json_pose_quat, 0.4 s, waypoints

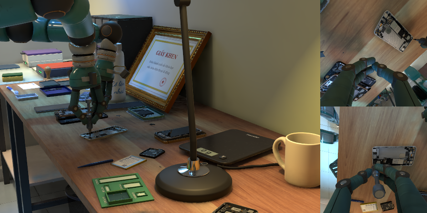R 508 -118 65, 1 -1 -100, 96 28 0, 4, tips 0 -11 145, 12 10 146, -12 11 146. L 581 20 56, -28 -12 -95, -70 -65 29, 0, tips 0 4 144, 12 -4 146, -12 -5 146. Base. Camera 172 -1256 391, 43 87 -25, 90 -45 -2
{"right": {"position": [0.508, -0.118, 0.065], "rotation": [0.004, 0.599, 0.801, 0.000], "gripper": 0.004, "thumb": [0.000, -0.011, 0.145], "index": [0.012, 0.010, 0.146], "middle": [-0.012, 0.011, 0.146]}, "left": {"position": [0.581, 0.020, 0.056], "rotation": [0.115, 0.903, -0.399, -0.106], "gripper": 0.000, "thumb": [0.000, 0.004, 0.144], "index": [0.012, -0.004, 0.146], "middle": [-0.012, -0.005, 0.146]}, "base": [0.000, 0.000, 0.000]}

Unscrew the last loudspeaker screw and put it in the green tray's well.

{"right": {"position": [0.507, -0.119, 0.067], "rotation": [0.004, 0.599, 0.801, -0.001], "gripper": 0.000, "thumb": [0.000, 0.004, 0.138], "index": [0.012, -0.001, 0.142], "middle": [-0.012, -0.003, 0.140]}, "left": {"position": [0.582, 0.020, 0.056], "thumb": [0.000, 0.003, 0.144], "index": [0.012, -0.002, 0.146], "middle": [-0.012, -0.004, 0.145]}, "base": [0.001, 0.000, 0.000]}
